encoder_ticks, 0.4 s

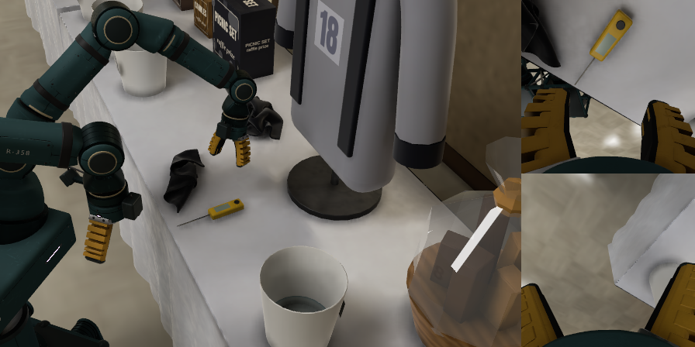R joints -28 17 1 101 -19 72 36, 463 -45 406, 0 0 -100, 0 100 0, 87. L joints 35 29 -4 88 -6 62 -139, 463 495 196, -7 -24 -97, 97 -24 -1, 61. Torso joints 95. Camera 957 -721 1219, -24 73 -64, 94 34 3
1733,2247,2061,3198,1835,2870,2460,87,2444,2383,2001,3053,1983,2750,468,61,95

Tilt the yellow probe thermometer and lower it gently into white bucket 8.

1733,2247,2061,3198,1835,2871,2460,87,2492,2565,2045,2902,1911,2807,223,60,95
